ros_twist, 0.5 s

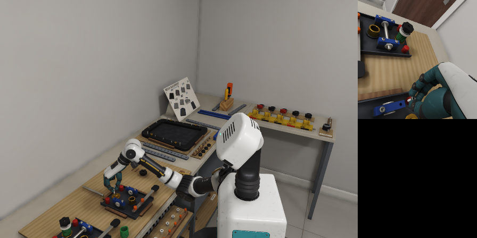R 565 -365 923, 0 0 -100, 86 51 0, 2, tips 15 38 125, 24 56 126, 6 54 125, -10 41 60, -22 40 55. Base. Camera 126 631 1773, 12 -90 -42, -99 -14 2

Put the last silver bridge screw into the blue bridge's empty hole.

twist: {linear: {x: -0.002, y: 0.000, z: -0.026}, angular: {x: 0.00, y: 0.00, z: 0.00}}
gripper: {position: 0.000}
thumb: {thumb_x: 0.000, thumb_y: 0.000, thumb_z: 0.000}
index: {index_x: 0.000, index_y: 0.000, index_z: 0.000}
middle: {middle_x: 0.000, middle_y: 0.000, middle_z: 0.000}
ring: {ring_x: 0.000, ring_y: 0.000, ring_z: 0.000}
little: {little_x: 0.000, little_y: 0.000, little_z: 0.000}
cmd_vel: {linear: {x: 0.000, y: 0.000}, angular: {z: 0.000}}
